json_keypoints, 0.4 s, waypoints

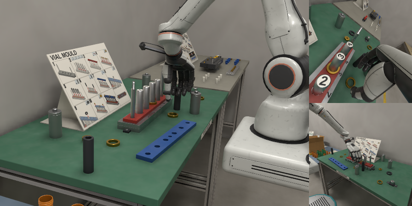R 507 -263 99, 0 -1 -100, 5 -100 1, 65, tips 22 23 176, 30 110 178, 6 110 178, -17 111 173, -39 114 155. Base. Camera 31 1015 480, 38 -88 -30, -91 -41 5
{"arm": {"points": [506.7, -262.1, 218.9, 505.0, -220.6, 98.5, 509.2, -305.9, 99.3], "thumb": [21.6, 23.2, 176.3], "index": [30.1, 109.8, 177.9], "middle": [6.1, 110.0, 177.7], "ring": [-17.4, 111.0, 172.9], "little": [-38.8, 114.0, 154.8]}, "base": [0.0, 0.0, 0.000]}

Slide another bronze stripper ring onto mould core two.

{"arm": {"points": [503.6, -263.0, 145.5, 504.0, -220.9, 25.3, 502.8, -306.3, 25.7], "thumb": [21.7, 23.1, 176.3], "middle": [6.1, 110.0, 177.8], "ring": [-17.4, 110.7, 172.9], "little": [-38.8, 113.8, 154.8]}}
